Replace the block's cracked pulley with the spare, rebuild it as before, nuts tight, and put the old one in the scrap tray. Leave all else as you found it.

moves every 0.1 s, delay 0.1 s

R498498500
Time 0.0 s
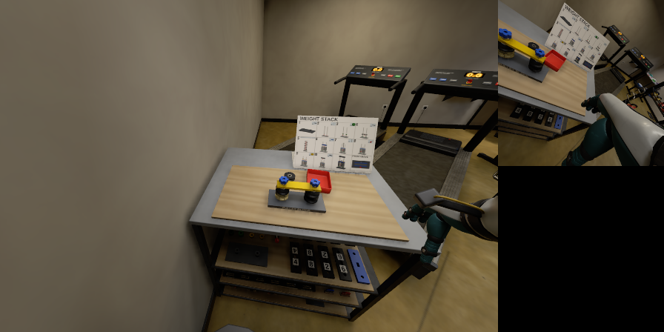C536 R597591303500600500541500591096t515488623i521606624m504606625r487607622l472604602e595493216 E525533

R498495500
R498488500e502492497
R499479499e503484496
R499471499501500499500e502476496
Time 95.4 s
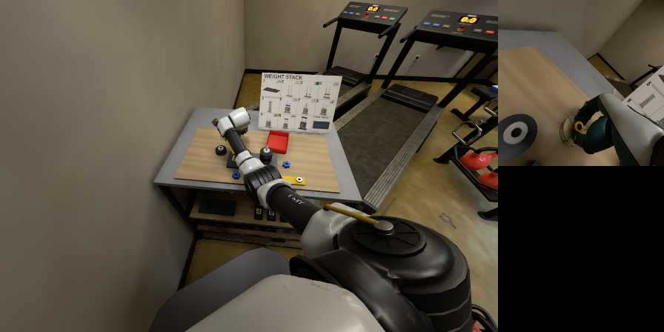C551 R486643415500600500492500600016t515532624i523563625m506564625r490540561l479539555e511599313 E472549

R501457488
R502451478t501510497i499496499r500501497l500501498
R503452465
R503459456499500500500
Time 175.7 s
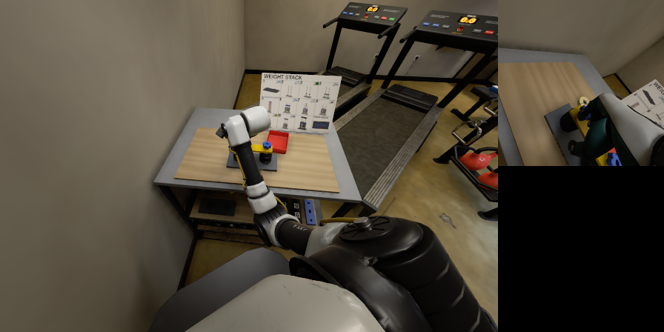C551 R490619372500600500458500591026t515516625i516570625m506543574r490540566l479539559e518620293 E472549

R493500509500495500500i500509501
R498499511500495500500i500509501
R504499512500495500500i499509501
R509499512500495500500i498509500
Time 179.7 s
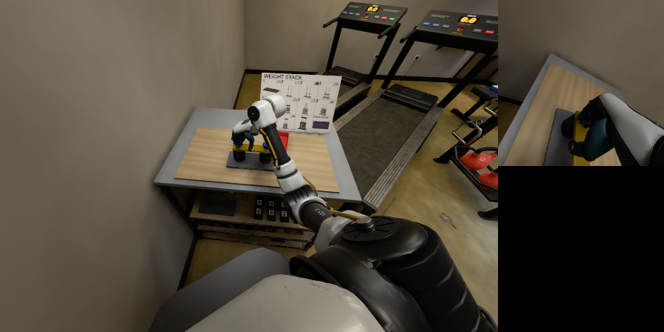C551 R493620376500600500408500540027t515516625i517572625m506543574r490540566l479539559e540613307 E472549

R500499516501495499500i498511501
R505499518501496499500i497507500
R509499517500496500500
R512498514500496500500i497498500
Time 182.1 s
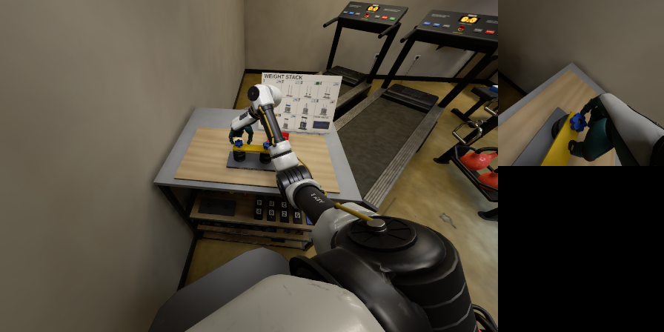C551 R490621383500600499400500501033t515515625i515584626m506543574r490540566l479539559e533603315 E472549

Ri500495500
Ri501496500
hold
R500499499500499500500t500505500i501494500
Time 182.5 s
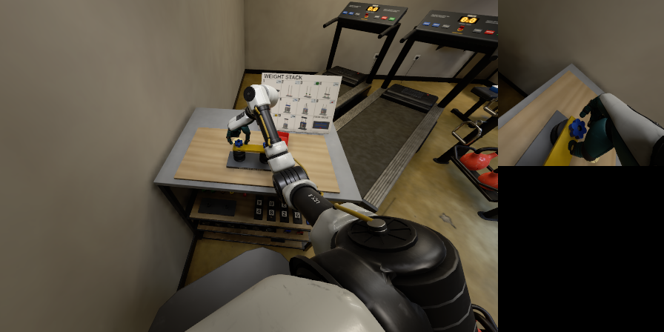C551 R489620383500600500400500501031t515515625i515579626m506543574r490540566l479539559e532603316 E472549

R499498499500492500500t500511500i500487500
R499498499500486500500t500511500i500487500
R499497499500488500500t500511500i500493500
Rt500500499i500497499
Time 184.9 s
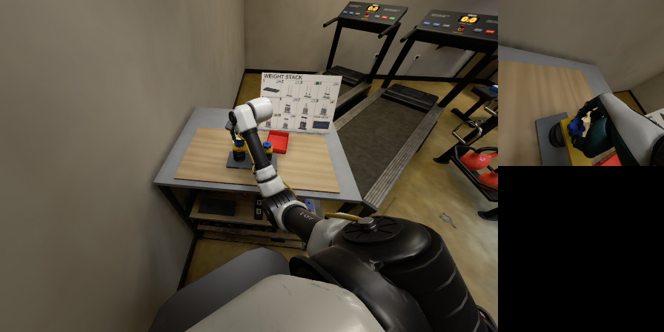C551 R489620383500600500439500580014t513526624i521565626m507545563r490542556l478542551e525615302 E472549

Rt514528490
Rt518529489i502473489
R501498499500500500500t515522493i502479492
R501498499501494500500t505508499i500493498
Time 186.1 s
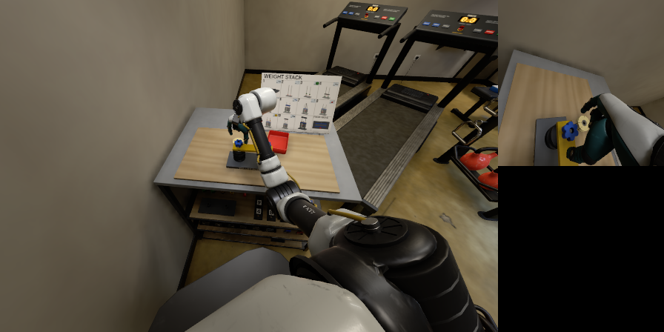C551 R489614387500600500428500569049t514504624i516591625m507544570r490541562l479539556e526610309 E472549

R495505546500516500500r500500502l500500502
R495515550500518500500m500500502r500500502l500500502
R495523547501519499500r500500502
R496534538502519499500
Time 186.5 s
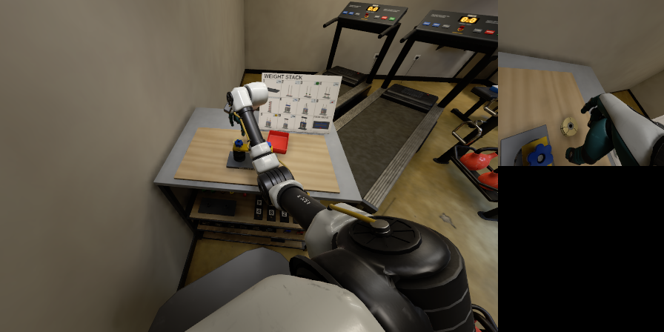C551 R487620406500600499446501584048t514504624i515590625m507544574r490541565l478539559e519600315 E472549

R497540528502518500500r500499501
R498539515501515500500
R499530507501511500500
R499517501501506500500
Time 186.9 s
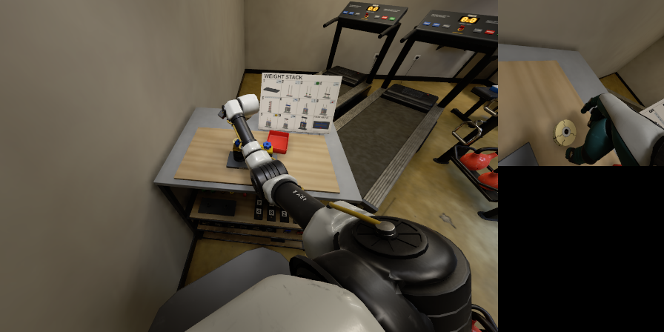C551 R486634414500600499464501593048t514504624i515590625m507544574r490540566l478539559e515598316 E472549

R500507499501503500500
hold
hold
hold
R498509498
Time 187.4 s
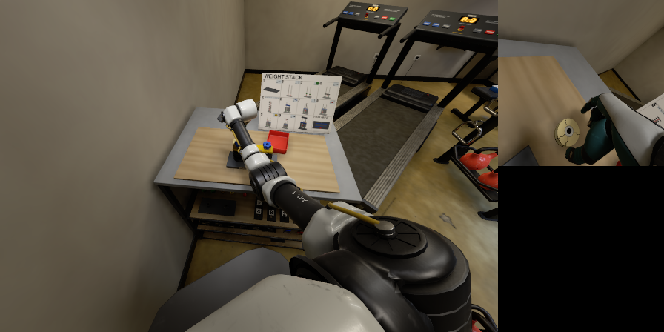C551 R486636415500600500467500594048t514504624i515590625m507544574r490540566l478539559e515598315 E472549

R498521498
R499529498
R500524499
R500514499
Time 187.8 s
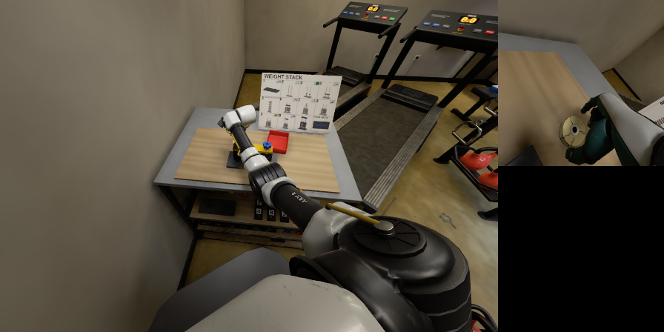C551 R486645415500600500467500594048t514504624i515590625m507544574r490540566l478539559e514599315 E472549

hold
R500498498
R500498498
hold
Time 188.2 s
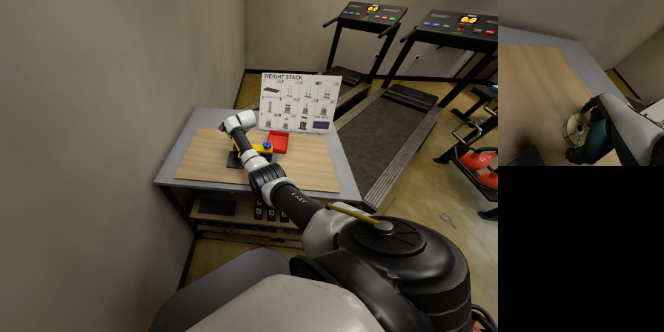C551 R486648415500600500467500594048t514504624i515590625m507544574r490540566l478539559e514599315 E472549

Rt501512500i500487500
hold
Rt501511500i500489500
Rt500501500i500498500
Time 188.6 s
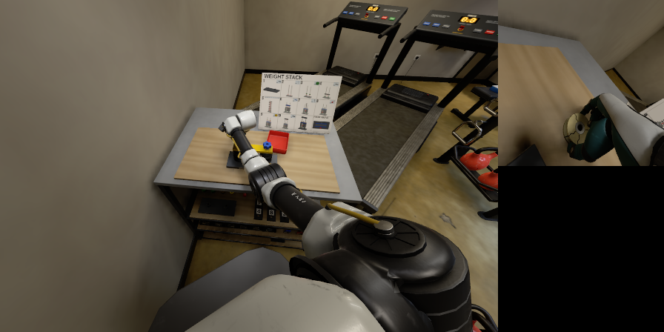C551 R486648415500600500467500594035t515512624i515580625m507544574r490540566l478539559e514599315 E472549

Rt500509499i501491499m500500498r500500498l501500499
Rt501517498i502482498m500500497r500500497l501500497
Rt501520497i502480497m500500497
Rt501522496i502477496m500500497r500500497
R502494498t501523496m500500497r500500497l501500498
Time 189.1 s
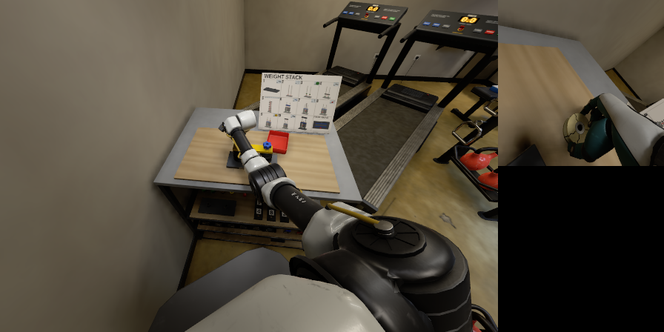C551 R486648415500600500467500594033t515513624i516579625m507544571r490540563l479540556e514599315 E472549

R506488498m500500497l501501498
R518483498m500500497r500500497l500500498
R534482498500501500500m500500497l500500498
R547482498500502500500m500500497r500501497l500500498
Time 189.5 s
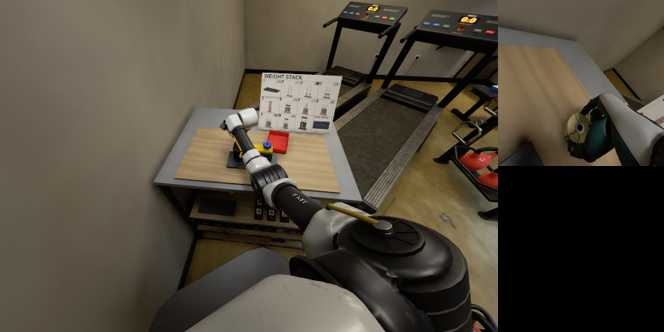C551 R491644414500600500467500594033t515514624i516579625m507544567r490540560l479540554e520602314 E472549

R554483498
R555484497500501500500m500500497l500501498
R556484497500502500500m500501498r500501498
R556485497
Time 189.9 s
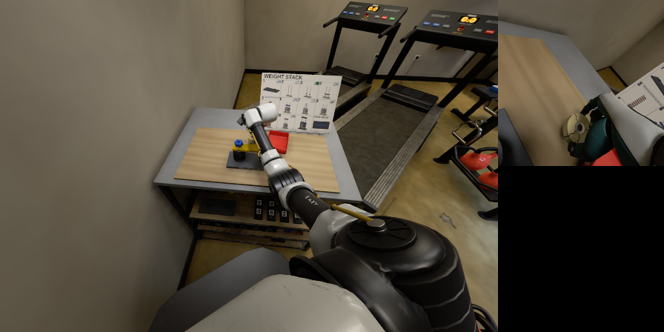C551 R512638414500600500469500595033t515514624i516579625m507544564r490541557l479541552e535605314 E472549

R556485497500502500500
R550487497r499502499l500501500
R541489498
R525493498500501500500
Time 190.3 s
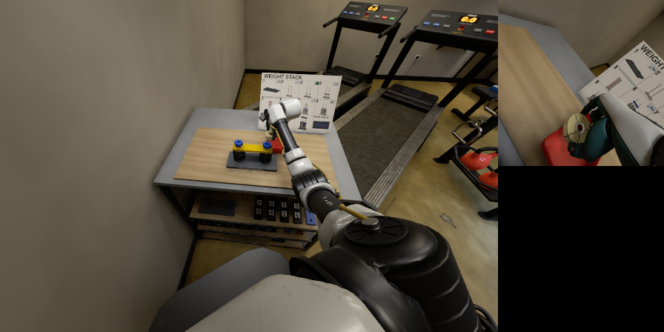C551 R533634414500600500471500596033t515514624i516579625m507545563r490542556l478541551e551604314 E472549

R512495498
hold
hold
hold
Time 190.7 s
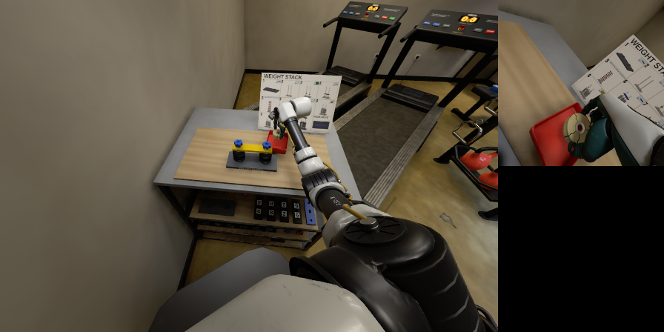C551 R538632413500600500472500596033t515514624i516579625m507545563r490543556l478542551e554604313 E472549

R501507499
R502518500
R501527499
R500528499
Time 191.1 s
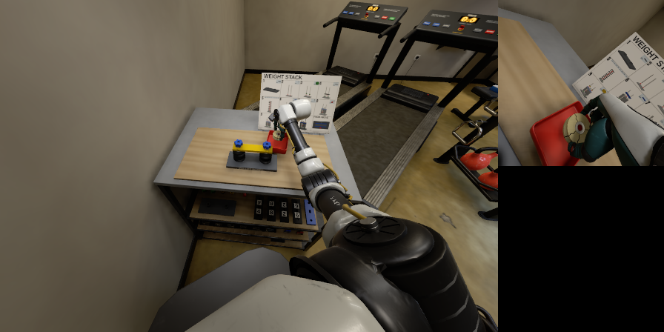C551 R538638414500600500472500596033t515514624i516579625m507545563r490543556l478542551e553605313 E472549

R499523498
R499515498
R500505498
R500500499
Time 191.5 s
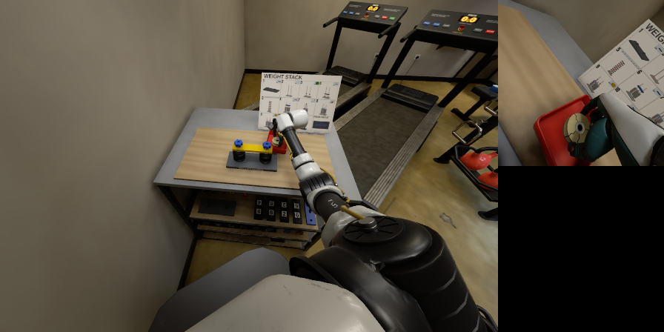C551 R538647414500600500472500596033t515514624i516579625m507545563r490543556l478542551e552607311 E472549

hold
hold
Rt503523496
hold
hold
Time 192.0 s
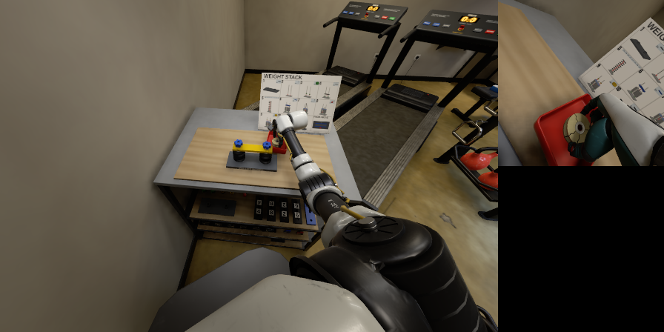C551 R538647414500600500472500596033t515514624i516579625m507545563r490543556l478542551e552607311 E472549

R500497498
hold
R500497498
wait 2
Rt500511499i500488499
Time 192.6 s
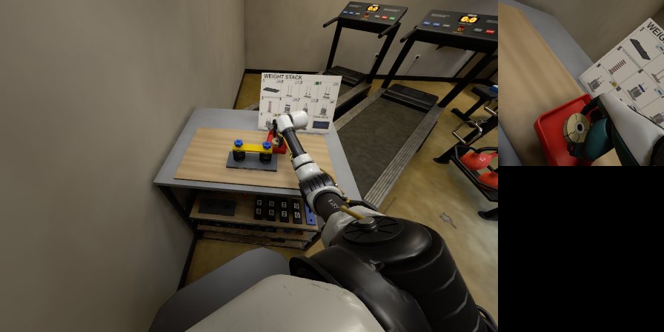C551 R538647414500600500472500596033t516514624i516579625m507545563r490543556l478542551e552607311 E472549

Rt499500500i500499500
Rt500498500i500502500
Rt500496500i501504500
Rt500493500i500508500m500499503r500499502l500499501
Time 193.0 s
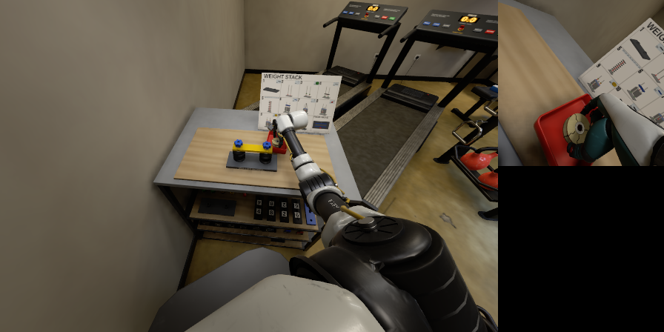C551 R538647414500600500472500596037t516511624i515582626m507545563r490543556l478542551e552607311 E472549

Rm500499506r501497503l500500503
Rt499496500r500499505l500499503
Ri500501500m500500506r500499503l501498506
Rt500501500m500500505r500501505
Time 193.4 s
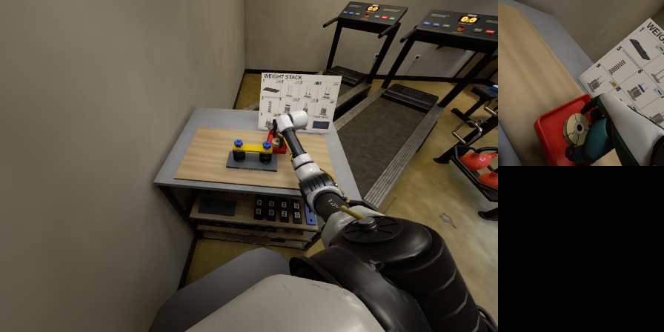C551 R538646414500600500472500596046t515505625i515588626m507544569r490541560l478540555e552607311 E472549

Rt500501500m500500505r500499505l500500503
R499491499r500499505l500500502
R499479499
R499466498
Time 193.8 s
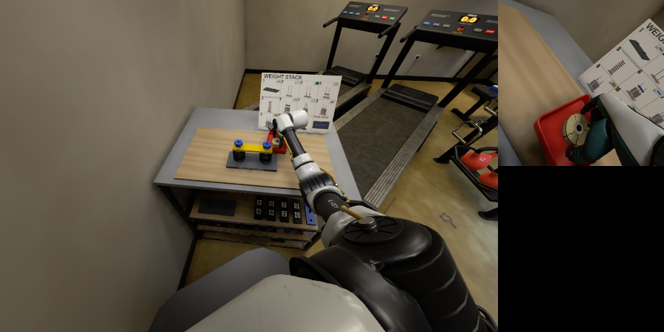C551 R538643414500600500472500596045t515506625i515588626m507544574r490540566l478540559e553606312 E472549

R499459496
R498455490l501500501
R497451481
R495451472
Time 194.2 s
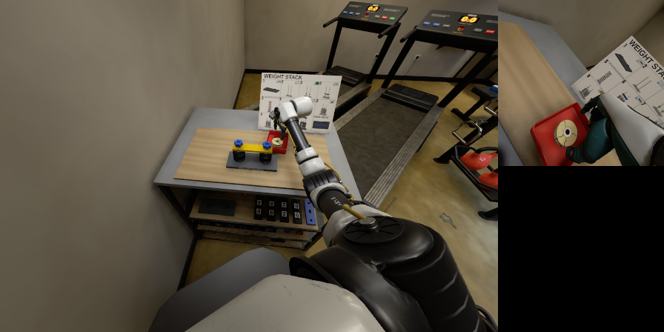C551 R537627411500600501472499596045t515506625i515588626m507544574r490540566l479539560e557604312 E472549

R494454467
R493459467
R494469471
R496480480
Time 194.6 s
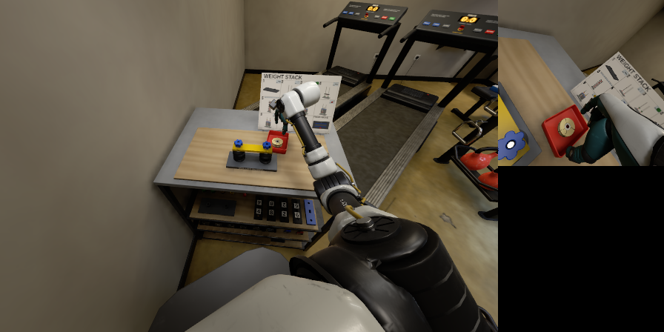C551 R535611399500600501472499596045t515506625i515588626m507544574r490540566l479539560e564604310 E472549

R497490490
hold
hold
hold
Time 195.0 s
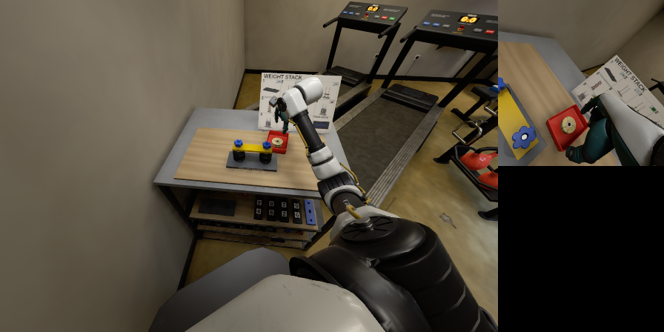C551 R535609397500600500472500596045t515506625i515588626m507544574r490540566l479539560e565603310 E472549

hold
hold
hold
hold
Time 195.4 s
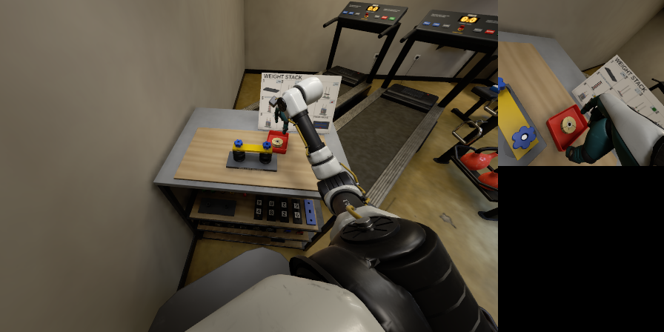C551 R535609397500600500472500596045t515506625i515588626m507544574r490540566l479539560e565603310 E472549

hold
hold
hold
hold
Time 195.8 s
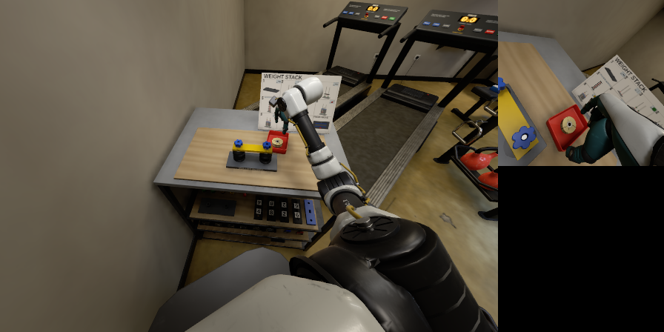C551 R535609397500600500472500596045t515506625i515588626m507544574r490540566l479539560e565603310 E472549

done
